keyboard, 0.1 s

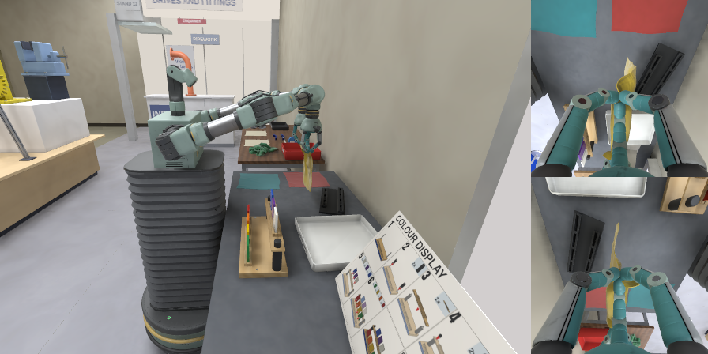R 204 317 1135, 0 100 0, -92 0 39, 2, tips 0 -8 145, 7 5 144, -10 5 143. L 191 320 1295, 0 100 0, 81 0 58, 2, tips 0 8 144, 7 -4 143, -10 -6 144. Base. Camera 617, 1 37 93, 100 -1 0

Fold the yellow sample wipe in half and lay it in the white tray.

R> z2 L> x2
